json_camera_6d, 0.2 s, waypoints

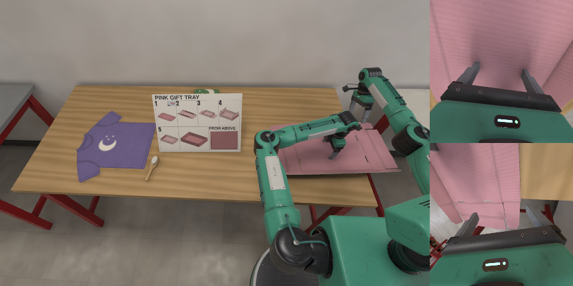R 737 -141 1167, 4 85 53, 0 -53 85, 110. L 571 28 1135, 3 58 81, 1 82 -58, 96. Base. Camera 1777, -4 -58 -81
{"right": {"position": [0.737, -0.141, 1.167], "rotation": [-0.999, 0.039, 0.021, -0.003, -0.533, 0.846], "gripper": 0.110}, "left": {"position": [0.571, 0.028, 1.135], "rotation": [0.999, -0.030, -0.020, 0.012, 0.815, -0.579], "gripper": 0.096}, "base": [0.000, 0.000, 0.000]}

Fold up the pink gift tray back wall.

{"right": {"position": [0.737, -0.142, 1.168], "rotation": [-0.999, 0.039, 0.020, -0.003, -0.531, 0.847], "gripper": 0.110}, "left": {"position": [0.579, 0.039, 1.144], "rotation": [0.999, -0.028, -0.021, 0.010, 0.814, -0.580], "gripper": 0.096}, "base": [0.000, 0.000, 0.000]}
